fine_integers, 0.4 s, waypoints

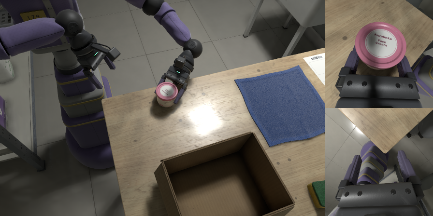R 289 136 133, 22 27 -94, 78 -63 0, 68. L 345 313 33, 60 -68 -42, -75 -66 0, 62. Camera 775 156 707, -49 16 -85, 29 96 2
28905,13616,13276,-26626,-12649,-4784,6800,34529,31318,3294,21265,-9564,13561,6219

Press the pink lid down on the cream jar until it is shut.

28844,13556,13280,-26637,-12660,-4732,6800,34786,41237,3227,24275,-5083,15402,5826
